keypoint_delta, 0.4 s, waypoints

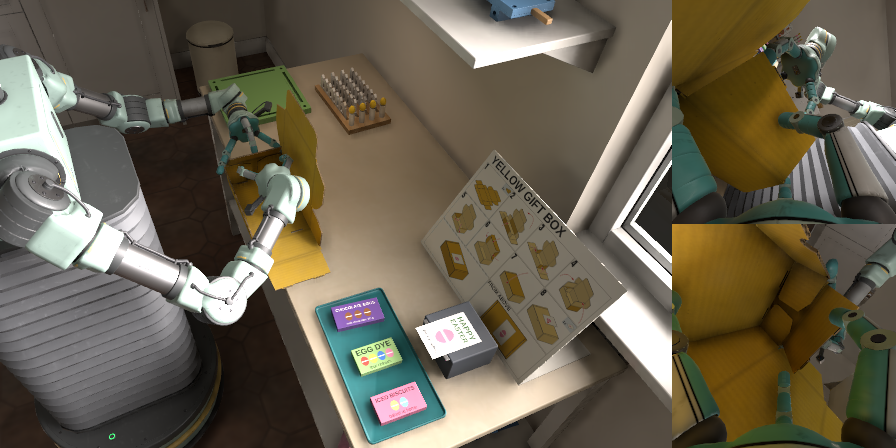R -167 938 1009, -32 52 79, -22 -85 48, 140, tips 0 -107 130, 55 32 147, -55 32 147. L -201 916 1081, 38 5 -92, 2 -100 -5, 133, tips 0 1 140, 97 -53 128, -97 -54 128. Base. Camera 1036, 1 74 67, 100 -2 0

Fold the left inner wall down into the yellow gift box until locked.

R498516498492498506500483501t500495496i501500500m499500500 L501500498500494500501503499t500500504i500496498m500497499 B500500500
